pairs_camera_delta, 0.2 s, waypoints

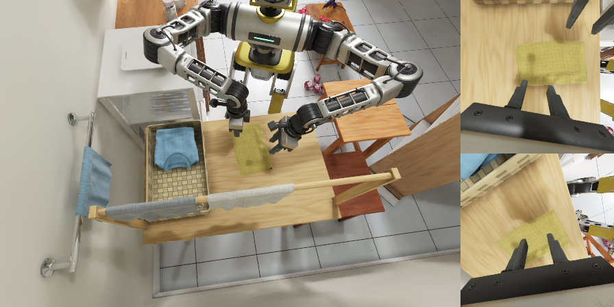R 29 -96 880, 4 39 92, 11 -92 39, 40. L 161 -30 853, -37 40 84, 9 -88 46, 40. Base. Camera 885, 0 -39 -92

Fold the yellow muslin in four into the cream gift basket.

R: position x=-4 y=+10 z=-4 rotation rx=+0.0 ry=-2.5 rz=-6.0 | L: position x=+0 y=-7 z=+3 rotation rx=+2.1 ry=-4.5 rz=-4.6
